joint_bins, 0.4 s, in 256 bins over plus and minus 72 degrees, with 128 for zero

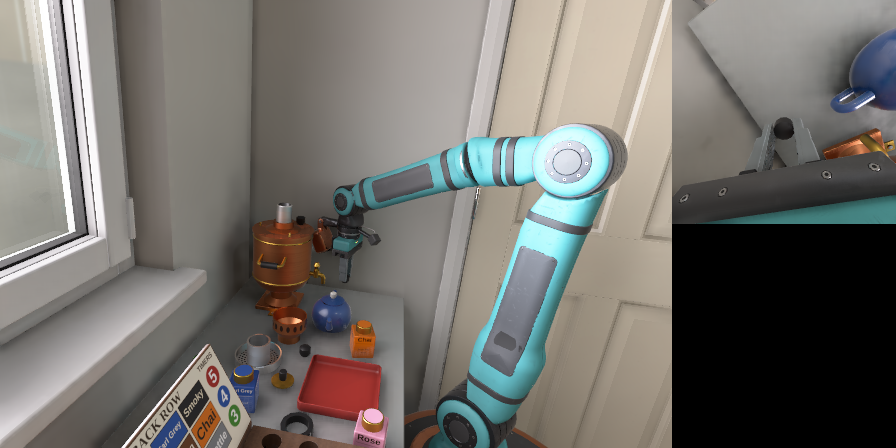R joints 11 -11 127 0 65 -22, 497 -83 74, 0 0 -100, -20 98 0, 25. Camera -66 806 558, 54 -79 -30, -81 -58 8

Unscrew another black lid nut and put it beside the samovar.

128 131 133 128 120 128 0
